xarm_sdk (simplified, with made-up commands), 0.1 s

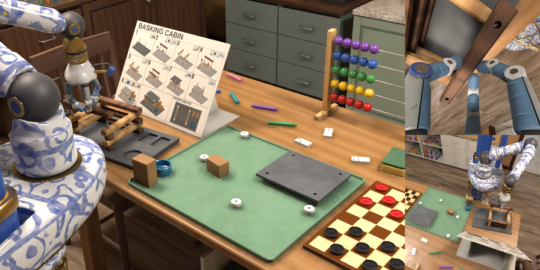R 399 128 141, 5 0 -100, -98 19 -5, 20, tips 0 -25 147, 11 9 144, -12 9 144. Base. Camera -786 -801 840, 79 37 -48, 41 -91 -4
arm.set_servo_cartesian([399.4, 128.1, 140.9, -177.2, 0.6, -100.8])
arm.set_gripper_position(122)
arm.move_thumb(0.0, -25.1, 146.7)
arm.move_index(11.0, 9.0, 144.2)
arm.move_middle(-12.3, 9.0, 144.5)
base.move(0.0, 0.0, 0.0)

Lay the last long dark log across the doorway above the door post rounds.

arm.set_servo_cartesian([399.1, 127.3, 137.5, -177.2, 0.6, -100.8])
arm.set_gripper_position(34)
arm.move_thumb(0.0, -18.1, 144.3)
arm.move_index(9.1, 5.7, 142.7)
arm.move_middle(-9.9, 5.6, 143.5)
